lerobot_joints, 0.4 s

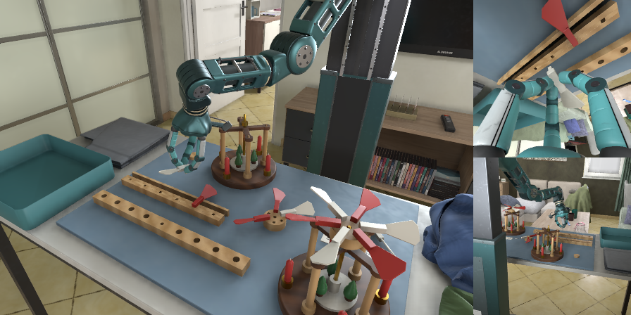R joints 27 34 59 -30 -103 -46, 502 -283 138, 25 -16 -95, 92 35 18, 4, tips 0 -6 150, 16 10 153, -5 3 151. Torso joints 806. Base. Camera 1016 179 566, -74 -43 -52, -51 86 1
{"j1.pos": 27.2, "j2.pos": 33.6, "j3.pos": 58.7, "j4.pos": -30.5, "j5.pos": -103.0, "j6.pos": -46.1, "grip.pos": 3, "thumb_x.pos": 0.0, "thumb_y.pos": -5.6, "thumb_z.pos": 150.1, "index_x.pos": 16.5, "index_y.pos": 9.5, "index_z.pos": 153.0, "middle_x.pos": -5.4, "middle_y.pos": 3.1, "middle_z.pos": 151.2, "t1.pos": 805.9, "forward.pos": 0.0, "left.pos": 0.0, "turn_left.pos": 0.0}

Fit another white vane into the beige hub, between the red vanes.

{"j1.pos": 24.1, "j2.pos": 27.3, "j3.pos": 64.1, "j4.pos": -12.3, "j5.pos": -111.3, "j6.pos": -12.7, "grip.pos": 26, "thumb_x.pos": 0.0, "thumb_y.pos": 21.1, "thumb_z.pos": 129.5, "index_x.pos": -24.4, "index_y.pos": -13.8, "index_z.pos": 117.0, "middle_x.pos": 29.2, "middle_y.pos": -16.7, "middle_z.pos": 115.7, "t1.pos": 805.9, "forward.pos": 0.2, "left.pos": 0.0, "turn_left.pos": 0.0}
